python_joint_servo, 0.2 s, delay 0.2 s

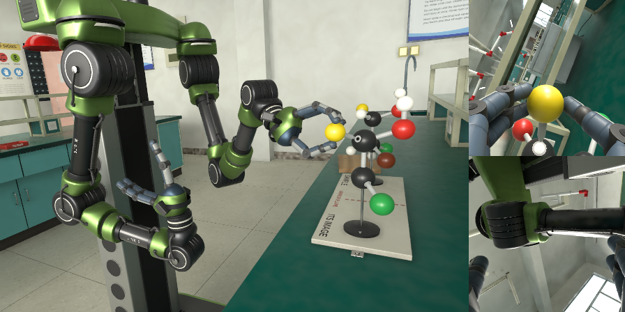R joints -3 -30 110 0 103 0, 154 -219 1023, -68 -4 73, -73 -3 -68, 126, tips 0 -75 146, 12 74 147, -12 74 147. L joints -37 20 125 2 -95 25, 587 -126 1090, 92 -39 -6, -18 -29 -94, 31, tips 0 24 144, 12 -24 146, -12 -24 146. Torso joints 510. Base. Camera 660 -743 1197, -42 88 -23, 91 42 -7
right.servo_j([-0.047, -0.525, 1.921, 0.002, 1.803, 0.002])
right.gripper.move(0.126)
right.move_thumb(0.000, -0.075, 0.146)
right.move_index(0.012, 0.074, 0.147)
right.move_middle(-0.012, 0.074, 0.147)
left.servo_j([-0.650, 0.348, 2.173, 0.032, -1.655, 0.428])
left.gripper.move(0.031)
left.move_thumb(0.000, 0.024, 0.144)
left.move_index(0.012, -0.024, 0.146)
left.move_middle(-0.012, -0.024, 0.146)
torso.move(0.510)
base.move(0.000, 0.000, 0.000)

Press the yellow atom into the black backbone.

left.servo_j([-0.639, 0.342, 2.179, 0.041, -1.655, 0.422])
left.gripper.move(0.016)
left.move_thumb(0.000, 0.002, 0.136)
left.move_index(0.012, -0.003, 0.139)
left.move_middle(-0.012, -0.003, 0.138)
